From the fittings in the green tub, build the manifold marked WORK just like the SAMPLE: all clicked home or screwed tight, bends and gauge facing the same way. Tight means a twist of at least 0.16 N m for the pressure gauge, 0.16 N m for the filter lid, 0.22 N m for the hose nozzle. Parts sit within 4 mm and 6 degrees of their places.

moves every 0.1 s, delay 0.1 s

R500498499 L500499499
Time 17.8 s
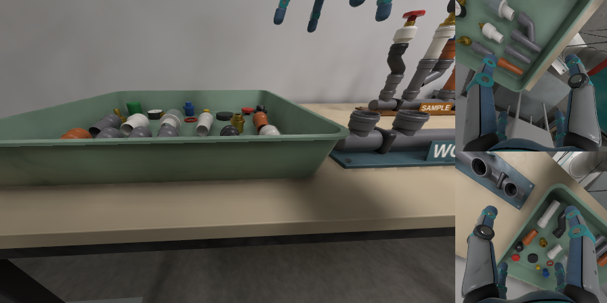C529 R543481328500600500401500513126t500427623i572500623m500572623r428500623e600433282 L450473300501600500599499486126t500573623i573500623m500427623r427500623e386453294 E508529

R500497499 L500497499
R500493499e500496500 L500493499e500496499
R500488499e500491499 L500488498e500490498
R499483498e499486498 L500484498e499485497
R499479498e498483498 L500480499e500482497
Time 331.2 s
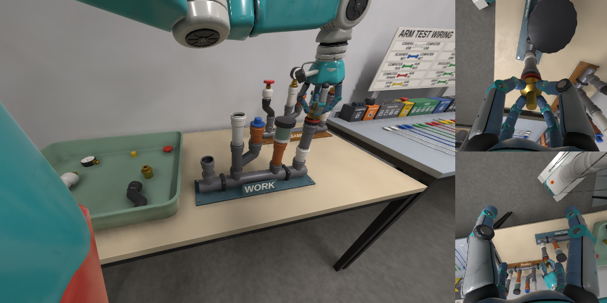C533 R593483289500600500427500568126t500427623i572500623m500572623r428500623e609437219 L568533359511599507413506548024t500520622i519500622m500482621r483500621e493482334 E543533

L499505500506555506500
L499505500506555506500
L499506500506555505500
L499506501506556505500e499497501
L499506501506556506500
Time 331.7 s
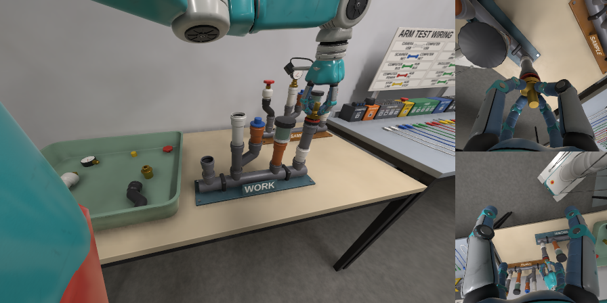C533 R593483289500600500427500568126t500427623i572500623m500572623r428500623e609437219 L568533359511599506496494600021t500516620i520500622m500482620r483500622e493480334 E543533

L499506501506555506500
L499506500506555505500
L500506500506555505500
L500506501506550505500
L500506500504530503500
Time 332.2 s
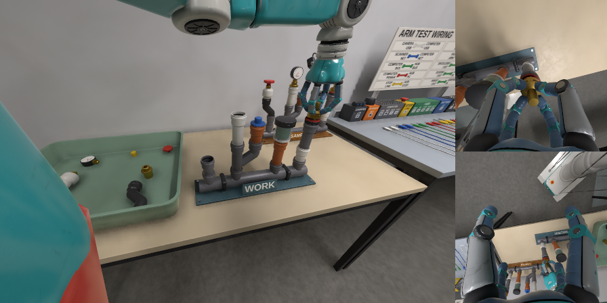C533 R593482289500600500427500568126t500427623i572500623m500572623r428500623e609437219 L568532359509599506582489556021t500517621i519500622m500483620r482500621e494478334 E543533

L500506500502510501500
hold
hold
L500499500500500500500
hold
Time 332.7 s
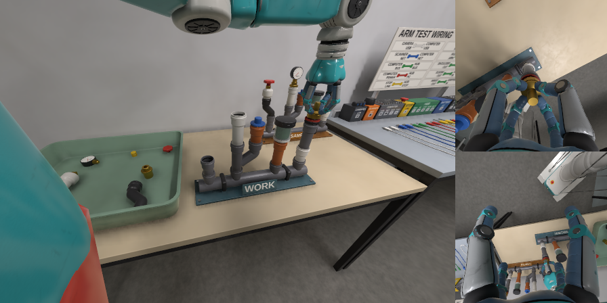C533 R593482289500600500427500568126t500427623i572500623m500572623r428500623e609437219 L568532359509599505587490548021t500517621i518500621m500483621r482500621e494478334 E543533

hold
hold
hold
hold
L500498500500500500500
hold
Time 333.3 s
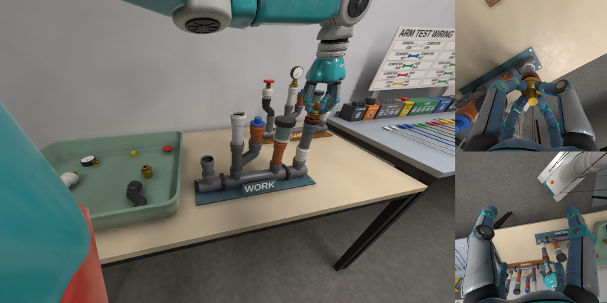C533 R593482289500600500427500568126t500427623i572500623m500572623r428500623e609437219 L568532359509600505587490548021t500517621i518500622m500483621r482500621e494478334 E543533

hold
L499499499
Lt500482489m500528482r528500482
Lt500488493i479500487m500521488r521500488
Lt500502499i497500497m500503498r503500498
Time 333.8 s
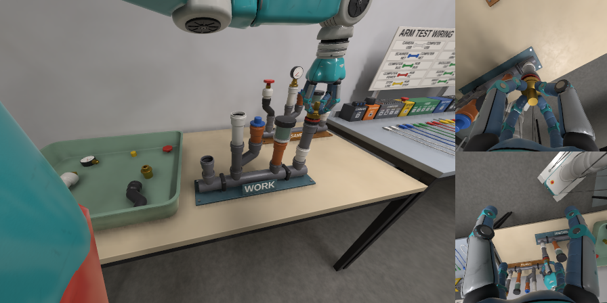C533 R593482289500600500427500568126t500427623i572500623m500572623r428500623e609437219 L568532359508600505587490548021t500517621i518500622m500483621r482500621e494478334 E543533

Lt500513502i511500501m500488502r489500502
Lt500516502i514500501m500485502r486500502
Lt500513503i515500503m500482503r485500503
Lt500505501i508500501m500491501r492500501
Li503500500m500498500r497500500
L500499499501498499500m500501500
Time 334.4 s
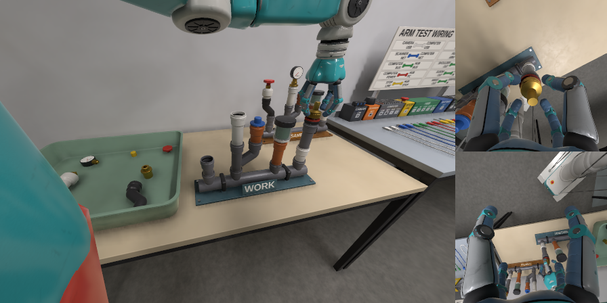C533 R593482289500600500427500568126t500427623i572500623m500572623r428500623e609437218 L568532359509600505587490548051t500532623i532500623m500467623r468500623e494478334 E543533

L500502499500481498500
L500505500498462497500
L500504499496451496500
L499501499496447495500
L499499499495446495500
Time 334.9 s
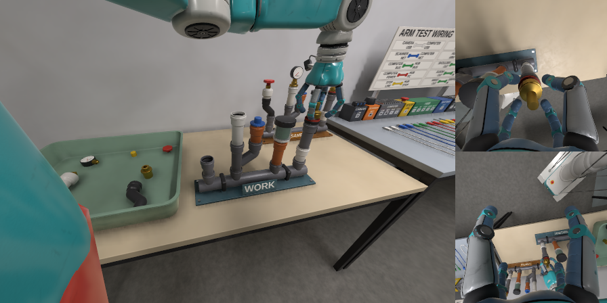C533 R593482289500600500427500568126t500427623i572500623m500572623r428500623e609437218 L568534359509599507555489583050t500532623i532500623m500468623r468500623e494480334 E543533

L499498499495446495500
L499499499495445496500
L500499499495445496500e501502498
L500499499495445495500
L500498499495445495500
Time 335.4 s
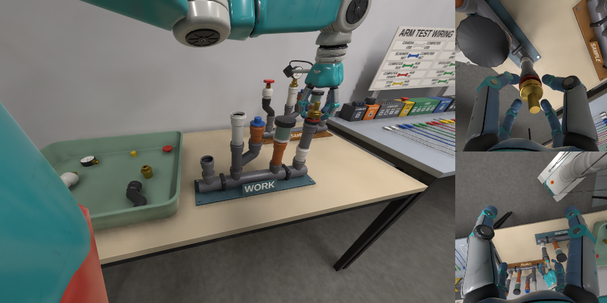C533 R593482289500600500427500568126t500427623i572500623m500572623r428500623e609437219 L568535359510599507458497591050t500532623i532500623m500468623r468500623e493483333 E543533

L499498499495446495500
L499498499495446495500e500502500
L499499500495445495500
L499498500495445495500
L499499499495445495500
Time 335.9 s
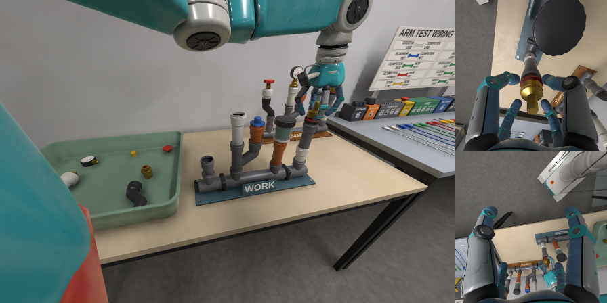C533 R593482289500600500427500568126t500427623i572500623m500572623r428500623e609437219 L568534359510599508401510501050t500532623i532500623m500468623r468500623e493485333 E543533

L500498499495446495500
L500498499495446495500
L499499499495445495500
L499499499495445495500e502502499
L499498499495446495500
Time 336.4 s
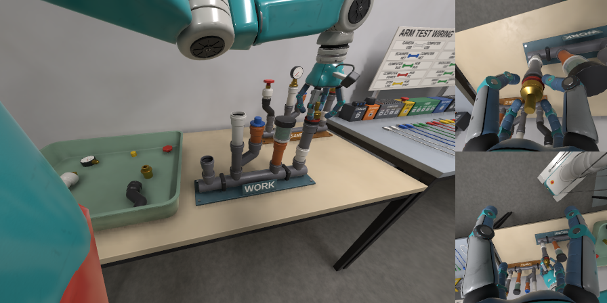C533 R593482289500600500427500568126t500427623i572500623m500572623r428500623e609437219 L568535359509599509440513421050t500532623i532500623m500468623r468500623e494487332 E543533

L499498500495446495500
L499499499494445495500
L500498499495445495500
L500498499495446495500
L500498499495446495500
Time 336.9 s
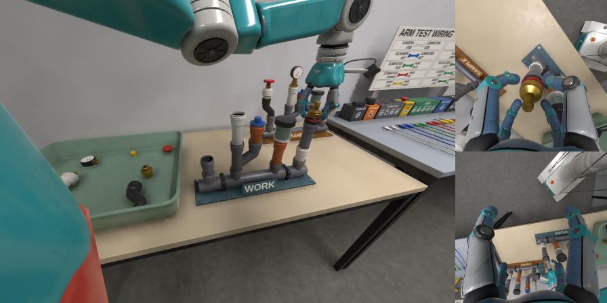C533 R593482289500600500427500568126t500427623i572500623m500572623r428500623e609437219 L568534359509599508536504407050t500532623i532500623m500468623r468500623e495489330 E543533

L499499499495445495500e502502499
L499499500495445496500
L499498500495446495500
L499498499497462496500
L499498499499484499500
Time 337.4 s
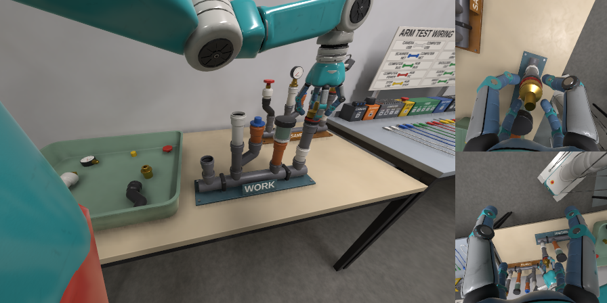C533 R593482289500600500427500568126t500427623i572500623m500572623r428500623e609437219 L568535359509599507599492489050t500532623i532500623m500468623r468500623e496491328 E543533

L500498499500496500500
hold
hold
Lt500498500i499500500m500501500r501500500
Lt500495500i496500500m500505500r505500500
Lt500495500
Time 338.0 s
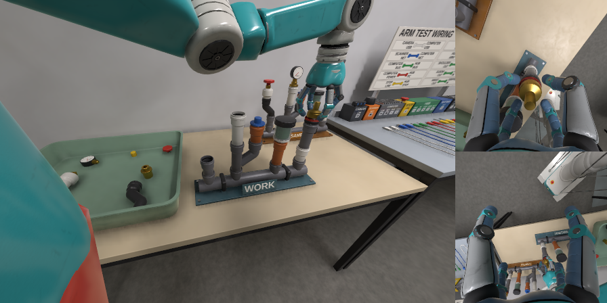C533 R593482289500600500427500568126t500427623i572500623m500572623r428500623e609437218 L568534359509599508600491497050t500531623i532500623m500468623r468500623e497491328 E543533

Lt500495500i496500500m500505500r505500500
Lt500495500i496500500m500505500r505500500
Lt500495500i496500500m500505500r505500500
Lt500495500i496500500m500505500r505500500
Lt500495500i496500500m500502500r505500500
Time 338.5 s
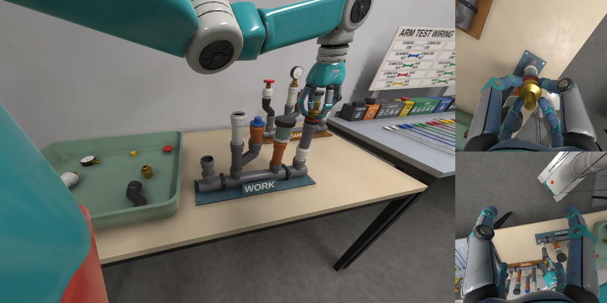C533 R593482289500600500427500568126t500427623i572500623m500572623r428500623e609437219 L568534359509599508600491497034t500523623i526500623m500475623r476500623e496491328 E543533

L499499499500501500500t500500499i496500501m500500499r505500500
L499499499501516501500t500498499i499500500m500503499r502500499
L499499500503537503500t500491496i491500496m500513495r510500495
L499499500505550505500t500485494i482500491m500521491r518500491
L499499499505554505500t500482491i478500488m500524488r522500488
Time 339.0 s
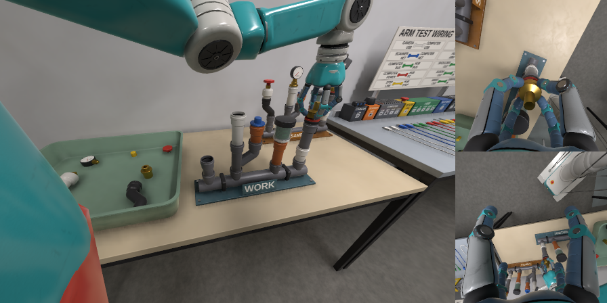C533 R593482289500600500427500568126t500427623i572500623m500572623r428500623e609437219 L568534359509599507595493471032t500522623i524500623m500476623r478500623e496491329 E543533

L499498499505555505500t500483492i479500489r522500489
L499498500505554504500i480500490m500524488
L499499500505554504500i480500491
L499499500506554505500e497494504
L500499500506555505500
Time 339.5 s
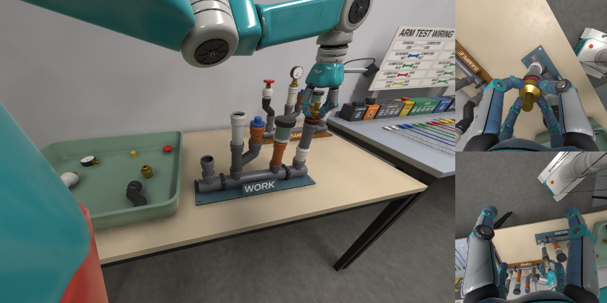C533 R593482289500600500427500568126t500427623i572500623m500572623r428500623e609437219 L568535359509599507526505404030t500520623i522500622m500477623r479500622e495489330 E543533

L500499500506555505500
L500499500506554505500
L500499500506554505500
L500500500505554505500
L500500499505554505500
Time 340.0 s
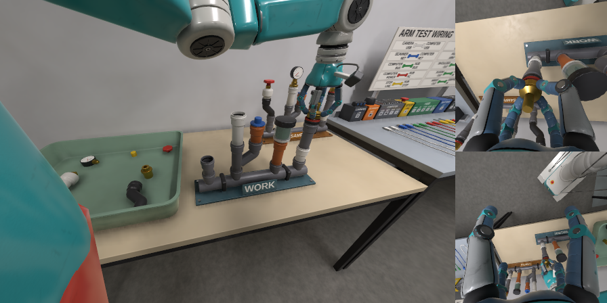C533 R593482289500600500427500568126t500427623i572500623m500572623r428500623e609437219 L568534359509599508432512428029t500520623i522500622m500478623r479500623e494486332 E543533

L500500499506555504500
L501500499506555504500
L501501499505554505500e500493501
L501501499505554505500
L500501498505555505500
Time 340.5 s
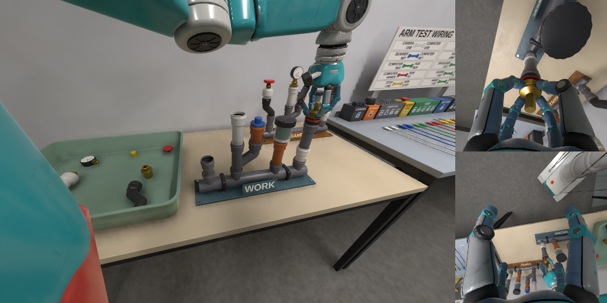C533 R593482289500600500427500568126t500427623i572500623m500572623r428500623e609437219 L568534359510599508405507530029t500520623i522500622m500478623r480500623e493483333 E543533

L500501498505555505500
L500501498506555505500i481500491m499521489
L500501498506554504500
L500502498505554504500
L500502498505555505500m499520491
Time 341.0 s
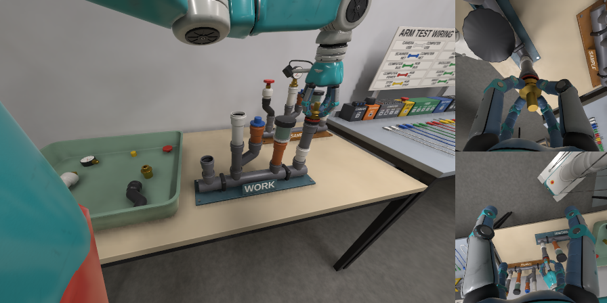C533 R593482289500600500427500568126t500427623i572500623m500572623r428500623e609437219 L568534359510599507465497594028t500520623i522500622m500479622r480500623e493482334 E543533

L499502498506555505500t500487493i484500493m499518492r519500490
L499502498506555505500
L499502499505554505500t500485493i482500492m499520492r520500489
L499502499505554504500t500484492i481500491m499521491r521500489e500496501
L499502499504539503500
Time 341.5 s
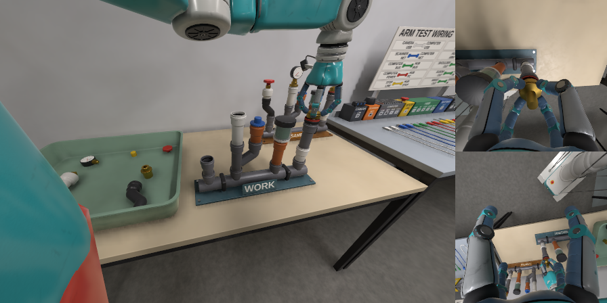C533 R593482289500600500427500568126t500427623i572500623m500572623r428500623e609437219 L568534359509599507561489578029t500520623i522500622m500478622r480500622e494480334 E543533

hold
L499503499501503500500
hold
L499503500
hold
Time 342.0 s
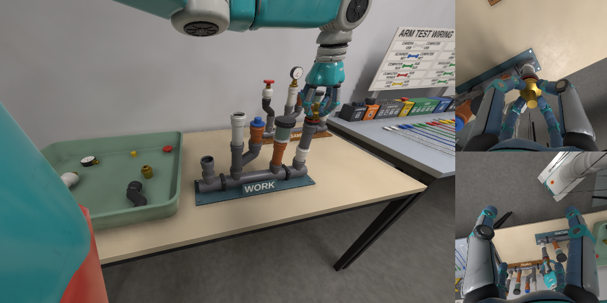C533 R593483289500600500427500568126t500427623i572500623m500572623r428500623e609437219 L568534359510599507585488552028t500520623i520500621m500479622r481500621e494479334 E543533

L500499500500500500500
Lt500483491i483501492m499520491r519501490
hold
L499499499
hold
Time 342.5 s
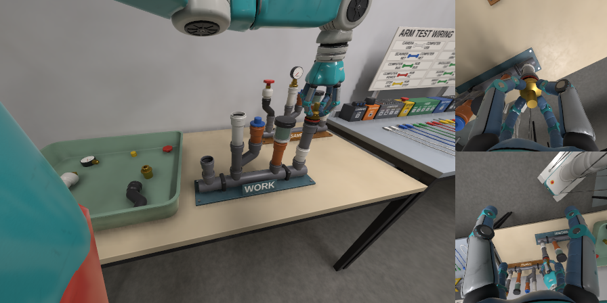C533 R593482289500600500427500568126t500427623i572500623m500572623r428500623e609437219 L568534359509599506585489552028t500520623i520500622m500479622r481500622e494479334 E543533

Lt500491496i491500496m500510496r510500495
Lt500501500i500500499m500501500r501500500
Lt500502500i502500500m500499500r498500500
Lt500502500i503500500m500498500r497500500
Lt500503500i505500501m500497500r495500501
Lt500509500i509500501m500491501r490500501
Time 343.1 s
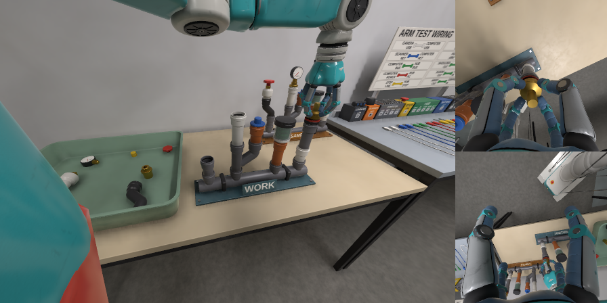C533 R593482289500600500427500568126t500427623i572500623m500572623r428500623e609437219 L568534359510599507585488552034t500523623i523500622m500476622r479500622e493479334 E543533

Li509500501m500490501r488500501
Li506500501m500494501
Lr496500501
hold
L499499499499488499500i501500500
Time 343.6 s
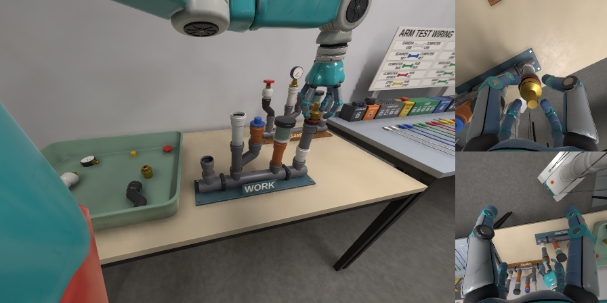C533 R593482289500600500427500568126t500427623i572500623m500572623r428500623e609437219 L568534359510599507585488552050t500532623i531500623m500468623r468500623e493479334 E543533

L499501499497467498500
L498502499496452496500
L499501499495447495500
L499499499495446495500
L500498499495446496500
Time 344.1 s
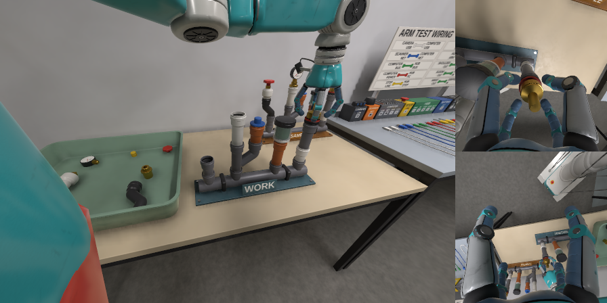C533 R593482289500600500427500568126t500427623i572500623m500572623r428500623e609437218 L568535359510599507528491595050t500532623i531500623m500468623r468500623e493481334 E543533

L500498499495446496500
L499499499495446495500e499501501
L499499499495446495500
L499498499495446495500
L500498498495446495500
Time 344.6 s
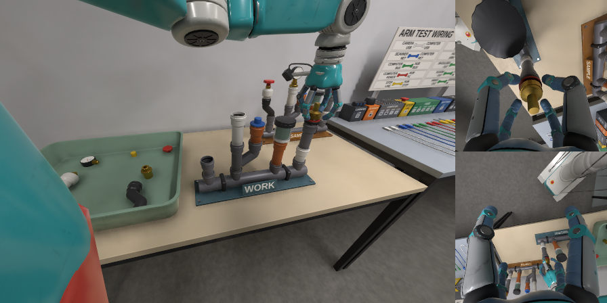C533 R593483289500600500427500568126t500427623i572500623m500572623r428500623e609437218 L568535359510599508427502568050t500532623i531500623m500468623r468500623e493483334 E543533

L500498499495446496500
L499499499495446496500
L499499500495445495500
L499498500495445495500
L499498499495446495500
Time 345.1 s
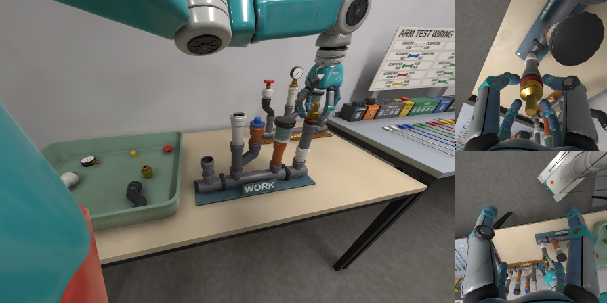C533 R593483289500600500427500568126t500427623i572500623m500572623r428500623e609437218 L568535359510599508404512473050t500532623i531500623m500468623r468500623e493486332 E543533

L500499499495446495500e501502499
L500499499495446495500
L499498500495446495500
L499498499495447495500
L499498499495446496500
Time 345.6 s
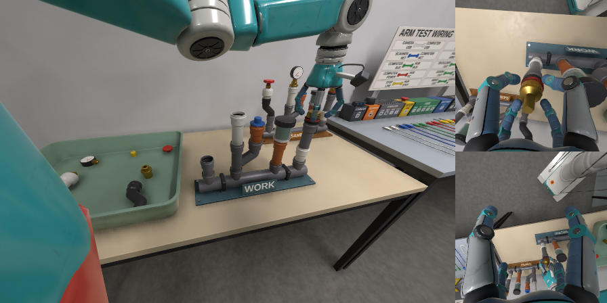C533 R593482289500600500427500568126t500427623i572500623m500572623r428500623e609437218 L568535359509599508463511408050t500532623i531500623m500468623r468500623e494487332 E543533

L499498499495446496500
L500499499495446495500
L499499499495446495500e501503498
L499498499495446495500
L500498499496446495500
